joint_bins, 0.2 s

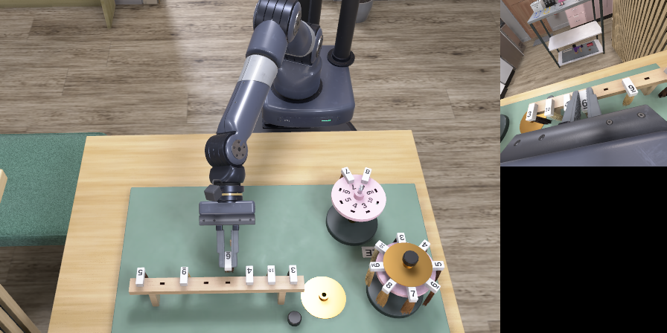R joints 20 48 53 37 29 135, 786 -198 137, 84 1 -55, 1 -100 0, 14. Torso joints 268. Base. Camera 1304 -160 1144, -60 1 -80, 1 100 0

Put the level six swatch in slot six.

131 115 148 154 134 94 21 128 128 128 128
